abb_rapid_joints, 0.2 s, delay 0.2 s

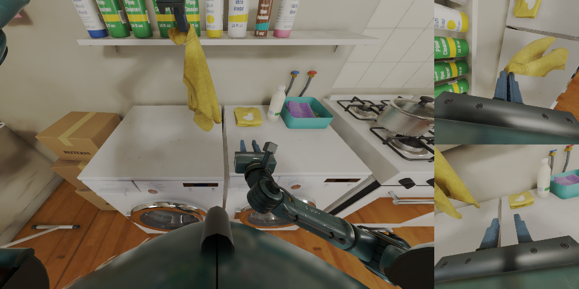R joints 22 32 -59 130 -37 -77 68, 467 -108 1005, 99 0 -17, -1 -100 -2, 30. L joints 116 20 -75 79 75 -98 -35, 566 82 1318, 64 0 -77, -77 2 -64, 3. Torso joints 427. Base. Head 0 45. Camera 110 -1 1358, 71 0 -71, 0 -100 0
T_ROB_R: MoveAbsJ [22.0,31.7,-58.7,130.1,-36.8,-76.9,67.7], vmax, fine, tool0;
T_ROB_R: g_MoveTo 29.9;
T_ROB_L: MoveAbsJ [115.7,20.5,-74.8,79.4,75.3,-97.6,-34.9], vmax, fine, tool0;
T_ROB_L: g_MoveTo 2.7;
Set_torso [427.2];
Set_base [0.0,0.0,0.0];
Set_head [0.0,44.9];

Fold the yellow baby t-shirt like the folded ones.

T_ROB_L: MoveAbsJ [115.7,20.5,-74.8,79.4,75.3,-97.6,-34.8], vmax, fine, tool0;
T_ROB_L: g_MoveTo 0.0;
Set_base [-11.7,54.4,0.0];
